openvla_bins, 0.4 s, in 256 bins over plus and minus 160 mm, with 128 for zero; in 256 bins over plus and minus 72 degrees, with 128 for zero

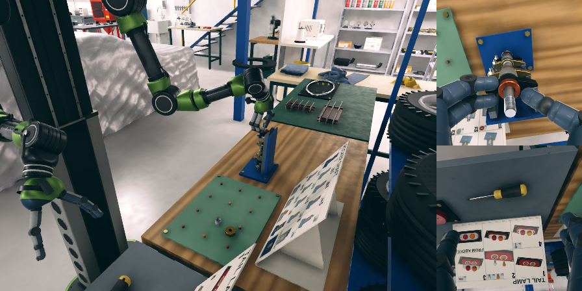R -357 207 649, 49 86 16, 50 -43 75, 126, tips 0 -75 146, 12 74 147, -12 74 147. L 185 -66 1125, 3 86 51, 69 -38 61, 26, tips 0 22 129, 12 -21 131, -12 -21 131. Base. Camera 1581, 1 -87 -49

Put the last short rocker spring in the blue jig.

128 128 128 128 128 128 255 128 128 128 128 128 128 128 128 128 85 145 109 127 129 128 55 128 129 128 128 127 128 128 128 128 128 128 128
